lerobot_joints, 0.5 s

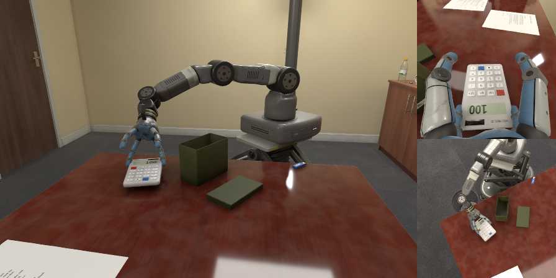R joints 105 75 39 61 62 34, 42 -621 79, 69 -44 -58, -73 -38 -57, 126, tips 0 -69 123, 69 0 123, 0 77 120, -76 0 121. Torso joints 126. Camera 789 -906 390, -78 54 -32, 58 82 -1
{"j1.pos": 104.6, "j2.pos": 74.5, "j3.pos": 38.7, "j4.pos": 61.1, "j5.pos": 62.3, "j6.pos": 34.3, "grip.pos": 100, "thumb_x.pos": 0.0, "thumb_y.pos": -69.4, "thumb_z.pos": 123.2, "index_x.pos": 68.9, "index_y.pos": 0.0, "index_z.pos": 123.4, "middle_x.pos": 0.0, "middle_y.pos": 77.1, "middle_z.pos": 119.8, "ring_x.pos": -75.6, "ring_y.pos": 0.0, "ring_z.pos": 120.7, "t1.pos": 125.8}

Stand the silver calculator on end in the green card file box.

{"j1.pos": 100.9, "j2.pos": 62.5, "j3.pos": 37.8, "j4.pos": 49.0, "j5.pos": 69.2, "j6.pos": 39.7, "grip.pos": 94, "thumb_x.pos": 0.0, "thumb_y.pos": -69.4, "thumb_z.pos": 123.2, "index_x.pos": 69.3, "index_y.pos": 0.0, "index_z.pos": 123.3, "middle_x.pos": 0.0, "middle_y.pos": 27.4, "middle_z.pos": 125.7, "ring_x.pos": -27.1, "ring_y.pos": 0.0, "ring_z.pos": 125.6, "t1.pos": 125.9}
